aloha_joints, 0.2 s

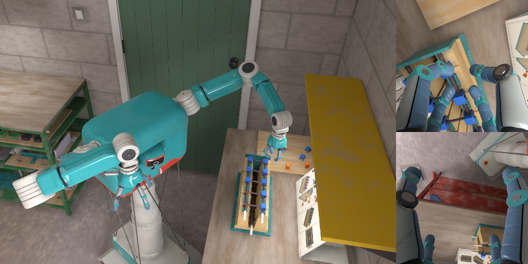R joints 113 83 -69 119 -52 103 157, 322 -266 369, 0 1 -100, 0 100 1, 126, tips 0 -73 123, 72 0 123, 0 72 123, -72 0 123. L joints 111 81 -113 97 -69 77 86, 458 418 188, -4 5 -100, 55 84 2, 33, tips 0 23 123, 24 0 124, 0 -23 123, -23 0 123. Torso joints 392. Base. Camera 1027 -716 1287, -53 58 -62, 73 69 1
[1.935, 1.422, -1.979, 1.702, -1.208, 1.345, 1.501, 0.26, 0.000, 0.023, 0.123, 0.024, 0.000, 0.124, 0.000, -0.023, 0.123, -0.023, 0.000, 0.123, 1.980, 1.441, -1.204, 2.077, -0.901, 1.799, 2.739, 1.00, 0.000, -0.073, 0.123, 0.072, 0.000, 0.123, 0.000, 0.072, 0.123, -0.072, 0.000, 0.123, 0.392, 0.000, 0.000, 0.000]

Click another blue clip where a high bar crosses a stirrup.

[1.882, 1.518, -2.007, 1.665, -1.214, 1.263, 1.487, 0.26, 0.000, 0.023, 0.123, 0.024, 0.000, 0.124, 0.000, -0.023, 0.123, -0.023, 0.000, 0.123, 1.980, 1.440, -1.204, 2.077, -0.901, 1.799, 2.740, 1.00, 0.000, -0.073, 0.123, 0.072, 0.000, 0.123, 0.000, 0.072, 0.123, -0.072, 0.000, 0.123, 0.392, 0.000, 0.000, -0.001]
